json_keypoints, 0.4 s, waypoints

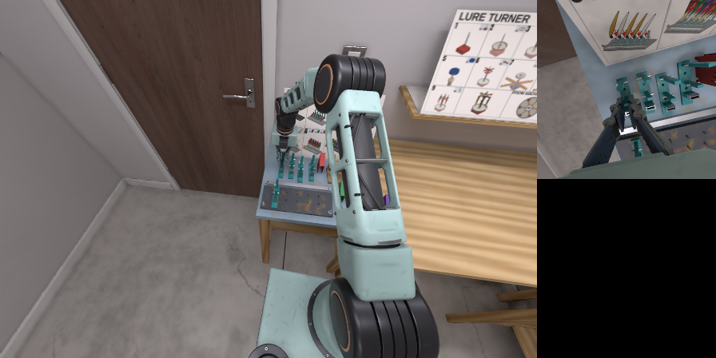R 590 201 51, 0 0 -100, 5 -100 0, 9. Base. Camera -8 149 741, 57 11 -81, 19 -98 0
{"arm": {"points": [589.7, 201.2, 171.3, 589.0, 215.8, 51.4, 590.5, 187.2, 51.3]}, "base": [0.0, 0.0, 0.000]}

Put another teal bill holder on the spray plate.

{"arm": {"points": [589.2, 200.7, 218.3, 588.7, 211.0, 98.4, 589.8, 191.1, 98.3]}, "base": [0.0, -0.1, 0.000]}
